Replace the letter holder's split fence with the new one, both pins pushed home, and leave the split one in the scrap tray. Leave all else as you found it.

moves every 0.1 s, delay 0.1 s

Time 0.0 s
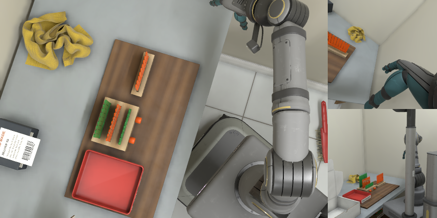C585 R540759331500600500424500565080t513490603i518589604m503590605e559704239

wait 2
R500499500e500504500
Re501508499
Re501512499
Re501515499
R500499501e501519500
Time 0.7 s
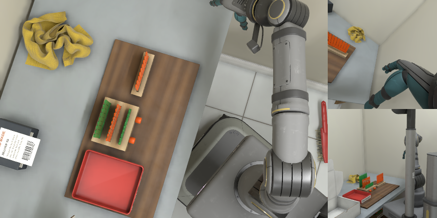C585 R540759331500600500424500565080t513490603i518589604m503590605e559708238

Re501522500
Re501523500
Re500524501
Re499524502
Re498524502
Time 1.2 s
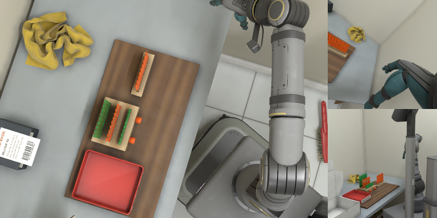C585 R540759331500600500424500565080t513490603i518589604m503590605e560718239

Re498522503
R500501500e499519503
Re499515502
hold
Re499506501
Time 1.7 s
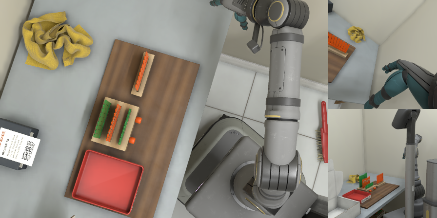C585 R541759331500600500424500565080t513490603i518589604m503590605e559726240

hold
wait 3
Rm500499500
Ri498500500m500487500
Ri497500500m500460488
Ri496500500m501453471
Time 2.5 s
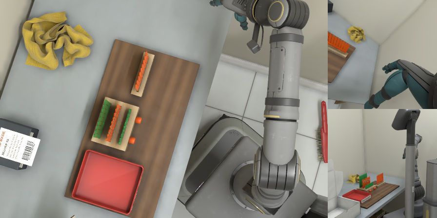C585 R541759331500600500424500565080t513490603i517589604m503583605e559727240

Rm502462460
Ri498500500m502483467
hold
hold
hold
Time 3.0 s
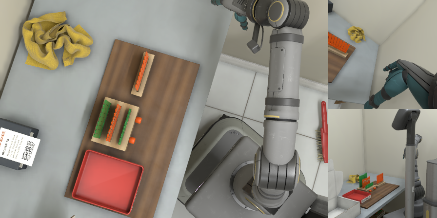C585 R541759331500600500424500565061t513490603i513589604m505537563e559727240

R492499492502492500500t500504501i500496501
R486498483503485501500t500517504i500483504m500500498
R481497476504479501500t500503501i500497501m500499500
R481497475504478501500t500501500i499500500
R480497476504478501500t500504500i500496500m500499500
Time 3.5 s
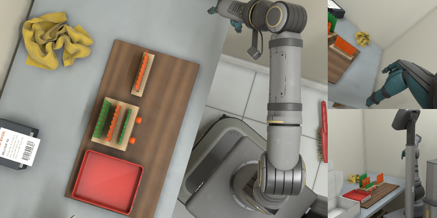C585 R536758325499600504413497550048t513498606i513580606m505537562e563725235

R481497476504479502500t500499499i500501499m500500501
R481497476504479502500t500506501i500495501m500501500
R481497476505478502500t501522500i501479500m500500498
R480497476505478501500t500501500i500499500m500501500
R480497476504478501500t500512500i500488500m500500499
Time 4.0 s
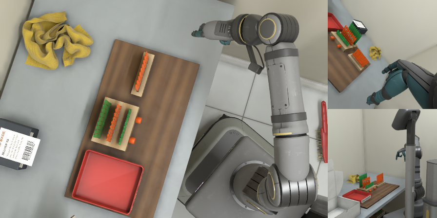C585 R527757314494599510402492517031t513509606i513569607m505537561e567725231

R481497476504479501500t499489498i499512498m500500501
R481497476504479501500t500498499i500503499
R481497476504479501500t501516498i501485498m500500499
R481497476504478502500t500500499i500501499m500500501
R481498476504478502500t500498499i500503499
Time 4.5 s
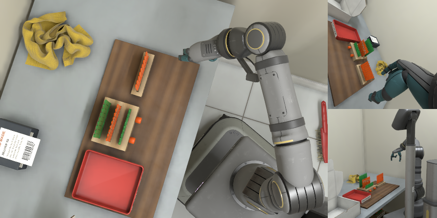C585 R518755302488598514402491482026t513513605i513566606m505537561e569724229

R481498476504478501500t499497499i499503499m500500501
R481497477504478501500t500498500i500501500
R481497477504479501500t500502500i500498500
R481497477504479502500i500499500
R481497476504479502500t500503500i500497500
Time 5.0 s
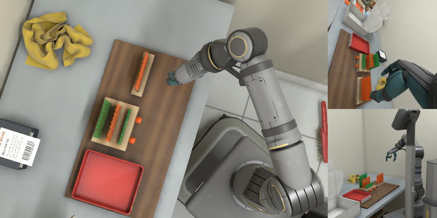C585 R509754291481597516414491449031t513509604i513570606m505537562e568724229

R481497476504478501500t500506500i500494500
R481498476504478501500t501521497i502480497m500500498
R481498477505478501500t500503500i500497500m499500500
R481497477505479501500t501515497i501485497m500500499
R481497477504479501500t500494501i499506501m500500501
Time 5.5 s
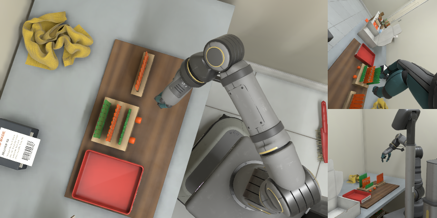C585 R500753280473595515437494422013t513521604i514558605m505537562e565724229

R481497477504479502500t499496501i499502501
R481498477504478502500t499494501
R482497478504479501500t500498500
R487498484503485501500
R492499491501492501500
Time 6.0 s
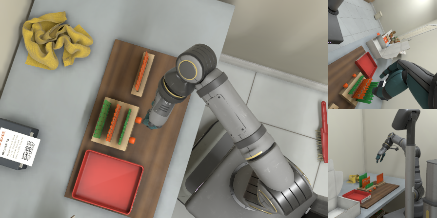C585 R492752269467594511466499406017t513519604i513560606m505537562e561725230

R497499497500497500500
R499499500500498500500
hold
R500500501
hold
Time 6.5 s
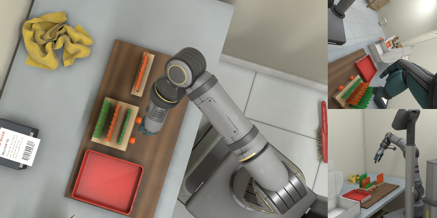C585 R490751267466593510472500404017t513519604i513560606m505537562e560725230

hold
R500501501
R500505501e500506499
R500511501e500512500
R500518500e500519500
R500523501e501522499
